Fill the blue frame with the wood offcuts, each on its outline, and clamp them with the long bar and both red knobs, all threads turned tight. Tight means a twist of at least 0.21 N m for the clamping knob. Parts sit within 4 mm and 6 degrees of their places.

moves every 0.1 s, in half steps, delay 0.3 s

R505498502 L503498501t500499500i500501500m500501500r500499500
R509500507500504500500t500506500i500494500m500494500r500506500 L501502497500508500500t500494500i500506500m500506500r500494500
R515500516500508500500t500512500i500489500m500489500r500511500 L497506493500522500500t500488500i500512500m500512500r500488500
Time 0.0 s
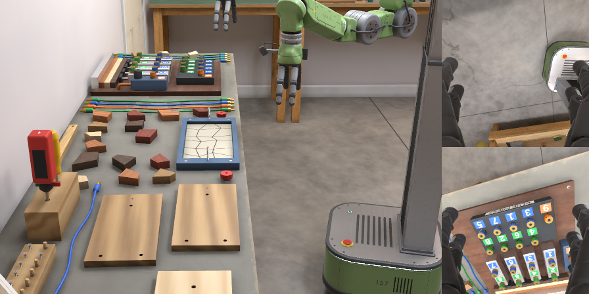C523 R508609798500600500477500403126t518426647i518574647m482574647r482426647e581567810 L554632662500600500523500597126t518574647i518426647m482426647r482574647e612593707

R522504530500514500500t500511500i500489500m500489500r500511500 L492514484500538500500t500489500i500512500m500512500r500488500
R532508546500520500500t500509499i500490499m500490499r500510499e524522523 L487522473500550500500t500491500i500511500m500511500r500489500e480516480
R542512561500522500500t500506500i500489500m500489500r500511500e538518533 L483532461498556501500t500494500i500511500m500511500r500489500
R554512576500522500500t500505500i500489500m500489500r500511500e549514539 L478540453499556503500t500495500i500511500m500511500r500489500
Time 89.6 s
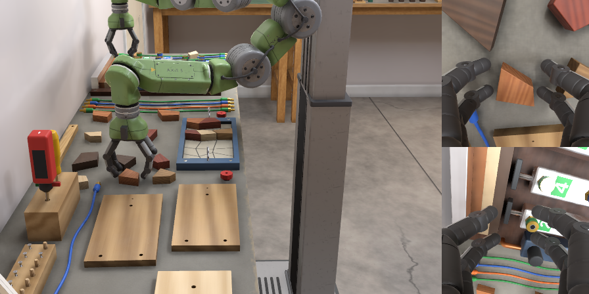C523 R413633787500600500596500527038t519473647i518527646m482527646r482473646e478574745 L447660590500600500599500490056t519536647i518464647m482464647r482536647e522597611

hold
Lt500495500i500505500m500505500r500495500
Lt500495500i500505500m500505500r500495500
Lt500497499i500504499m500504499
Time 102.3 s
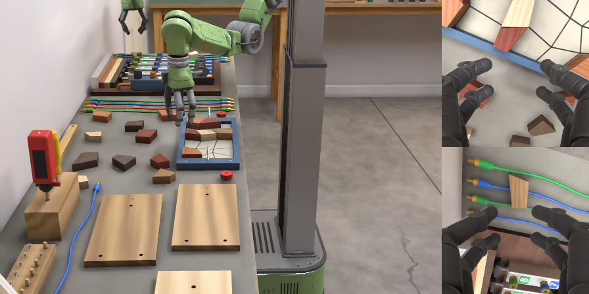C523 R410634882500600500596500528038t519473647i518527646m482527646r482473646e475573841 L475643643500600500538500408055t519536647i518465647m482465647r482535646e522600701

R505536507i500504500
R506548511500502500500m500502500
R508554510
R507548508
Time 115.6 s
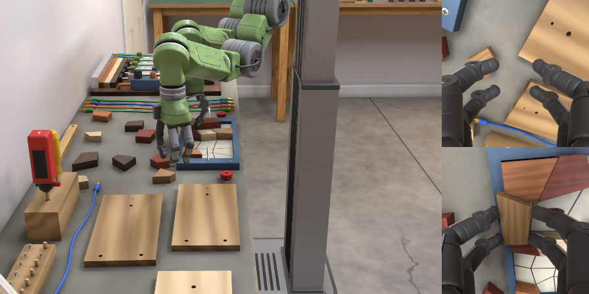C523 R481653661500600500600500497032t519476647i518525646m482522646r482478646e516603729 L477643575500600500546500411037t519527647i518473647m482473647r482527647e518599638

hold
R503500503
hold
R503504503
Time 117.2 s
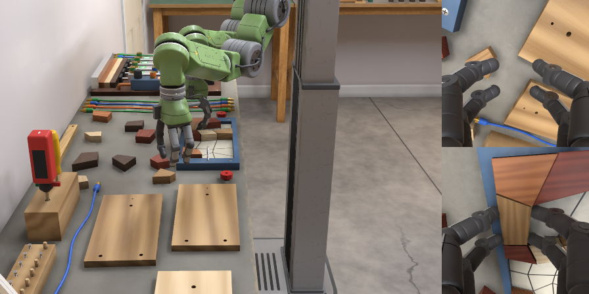C523 R482657661497600500600503497033t519476647i518524647m482522646r482477646e517604730 L477643575500600500546500411037t519527647i518473647m482473647r482527647e518599638

Rt500499500m500501500
Rt500498500i500502500m500502500r500498500
Rt500498500i500503500m500503500r500498500
Rt500494500i500505500m500505500r500495500
Rm500505501
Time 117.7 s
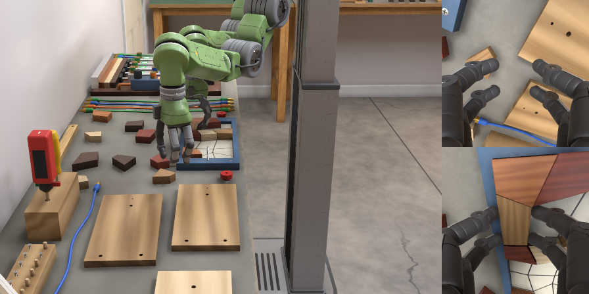C523 R482657661497600500600503497036t519474647i518526647m482523646r482476646e517604730 L477643575500600500546500411037t519527647i518473647m482473647r482527647e518599638

Rt500497500i500502500m500504501r500496500
Rm500503500
Rm500502500
hold
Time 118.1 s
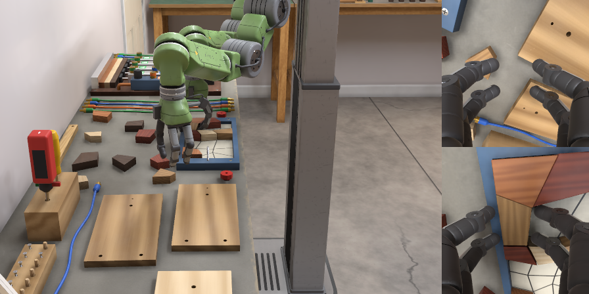C523 R482657661497600500600503497045t519469647i518530647m482529647r482471646e517604730 L477643575500600500546500411037t519527647i518473647m482473647r482527647e518599638

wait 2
L501498504500502500500
L495498510500506500500
R503498501 L486500520500512500500
R503490501 L476502533500520500500
R501482502 L465502548500524500500
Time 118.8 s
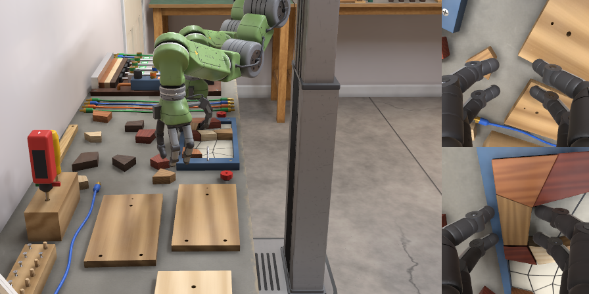C523 R482657661497600500600503497045t519469647i518530647m482530647r482470646e517604730 L476643576500600500544500410037t519527647i518473647m482473647r482527647e518599638

R501470502 L451502562500526500500
R500462504500502500500 L440504574500526500500
R491470523500504500500 L433506583501526502500
R480484544500506500500 L431506588501526502500
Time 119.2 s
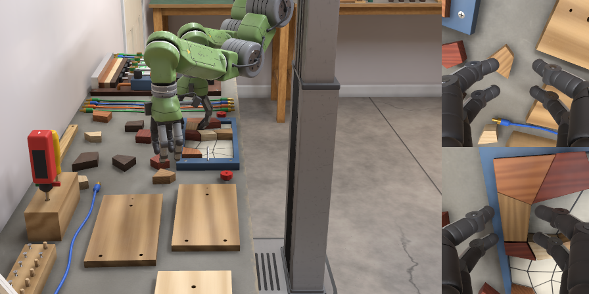C523 R482652661496600499600504497045t519469647i518530647m482530647r482470646e517603730 L466644587500600499526499404037t519527647i518473647m482473647r482527647e518600641

R463486572500508500500 L429506589500526500500
R450482594500510500500 L427506590502526499500
R445480604500512500500 L427504590503528501500
R444480605502512499500 L429504589501526502500
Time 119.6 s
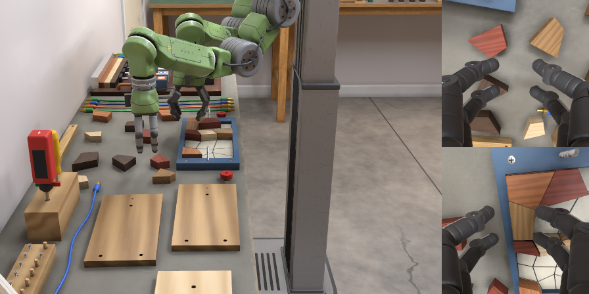C523 R476648672497600499600503492045t519469647i518530647m482530647r482470646e518603735 L451646606501600499507499400037t519527647i518473647m482473647r482527647e516600645

R444482605502510499500 L428506587501526502500
R444482605502510499500 L428506587503526501500
R445480604502512499500 L428504587503526501500
R444480607503512501500 L430504586501526502500
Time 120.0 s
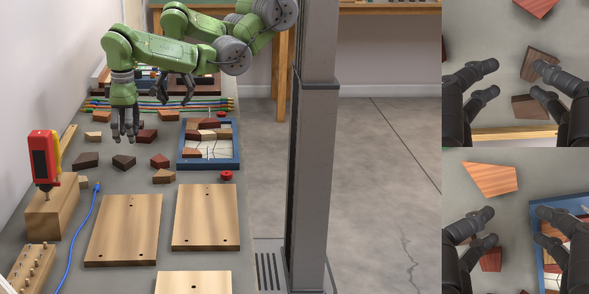C523 R465644692497600499599503485045t519469647i518530647m482530647r482470646e520602744 L437647623501600499489499401037t519527647i518473647m482473647r482527647e509599646

R444480607503510501500 L433504583501526502500
R444480607502510499500 L439504577501526502500
R444482605502512499500 L449502562501526502500
R444482605503512501500 L460502547503526501500
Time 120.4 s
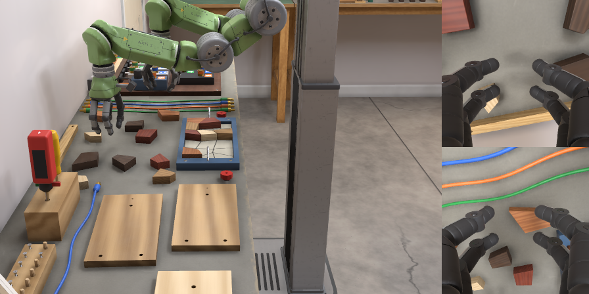C523 R453640714498600499597502477045t519469647i518530647m482530647r482470646e521599748 L421648642501600499470499405037t519527647i518473647m482473647r482527647e497597649

R445482604503512501500 L473500531503520501500
R448482605503512501500 L486500520501512502500
R464488612502510499500 L495498508501506502500
R483494618500510500500
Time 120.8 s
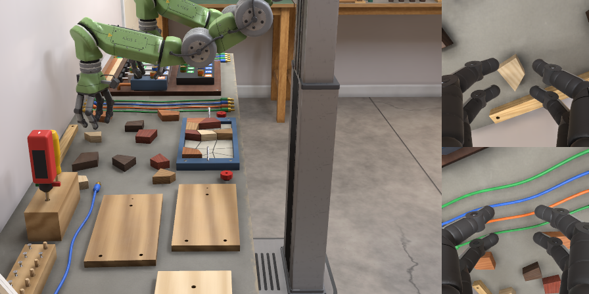C523 R440636737498600499595501469045t519469647i518530647m482530647r482470646e515596749 L412649653501600500453500412037t519527647i518473647m482473647r482527647e488595653

R502498619501512502500
R516498620503512501500
R526498619502512499500
R533498616502512499500
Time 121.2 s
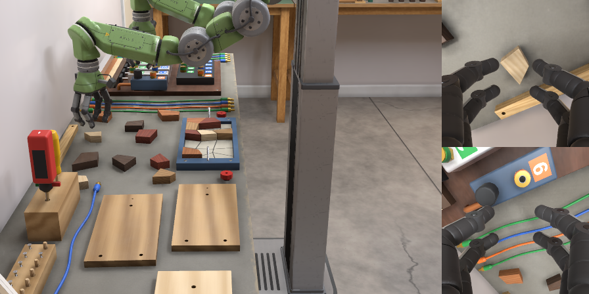C523 R436635765498600499592501460045t519469647i518530647m482530647r482470646e510594753 L411649654500600500451500413037t519527647i518473647m482473647r482527647e488595653

R543498612502510499500
R550498609504510499500
R558498606504512499500
R563500604502512499500
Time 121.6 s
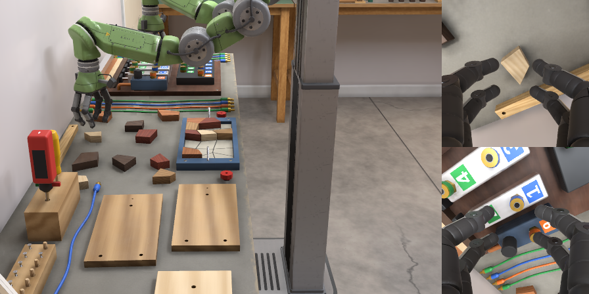C523 R443634786498600498588501453045t519469647i518530647m482530647r482470646e512592758 L411649654500600500451500413037t519527647i518473647m482473647r482527647e488595653

R563498604502510499500
R562498602501510497500
R560498597501512497500
R554498591502512499500
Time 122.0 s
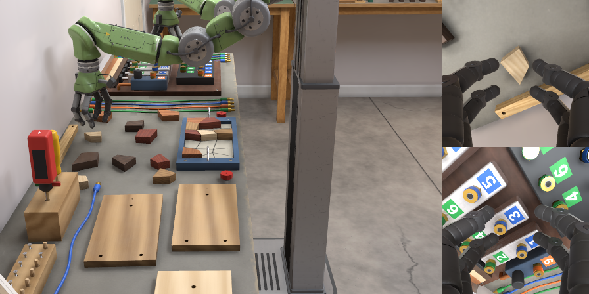C523 R457634812499600499584501445045t519469647i518530647m482530647r482470646e514591762 L411649654500600500451500413037t519527647i518473647m482473647r482527647e488595653

R546498575502512499500
R537498559501510497500
R525498538503508497500 Le501510502
R517498521502506499500
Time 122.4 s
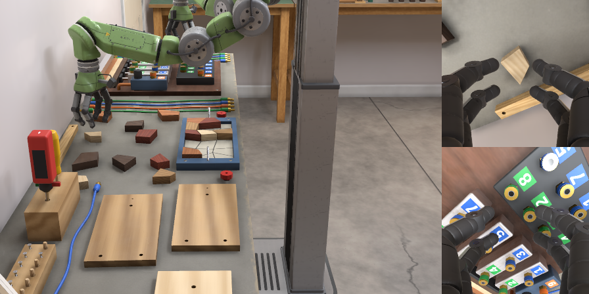C523 R467634830499600499579500438045t519469647i518530647m482530647r482470646e513590770 L411649654500600500451500413037t519527647i518473647m482473647r482527647e488595653

R510498509
hold
R502498499502500499500
hold
